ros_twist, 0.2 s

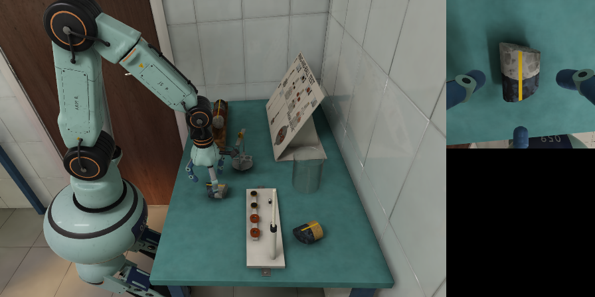R 296 38 895, 0 0 -100, -61 -80 0, 80, tips 0 -48 147, 42 24 146, -41 24 147. Base. Camera 440 -637 1545, -10 79 -61, 99 6 -9

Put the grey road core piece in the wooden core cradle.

twist: {linear: {x: -0.017, y: 0.004, z: -0.109}, angular: {x: 0.00, y: 0.00, z: 0.00}}
gripper: {position: 0.080}
thumb: {thumb_x: 0.000, thumb_y: 0.000, thumb_z: 0.000}
index: {index_x: 0.000, index_y: 0.000, index_z: 0.000}
middle: {middle_x: 0.000, middle_y: 0.000, middle_z: 0.000}
cmd_vel: {linear: {x: 0.000, y: 0.000}, angular: {z: 0.00}}
